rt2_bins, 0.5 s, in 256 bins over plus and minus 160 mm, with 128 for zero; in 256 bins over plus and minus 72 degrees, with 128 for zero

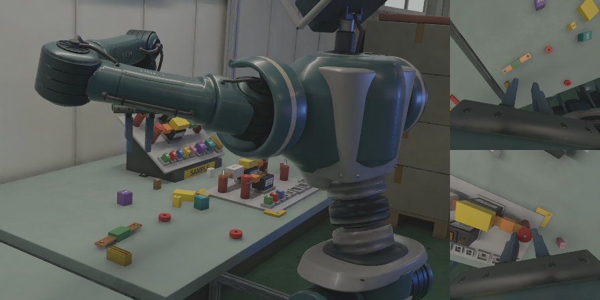R 492 -306 76, -1 -1 -100, 78 -62 0, 28. L 328 268 201, -1 1 -100, -43 -90 0, 28. Base. Camera -612 906 480, 71 -67 -24, -67 -74 7

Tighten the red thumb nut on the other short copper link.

0 128 128 128 128 128 128 155 128 128 128 128 128 128 191 128 128 128
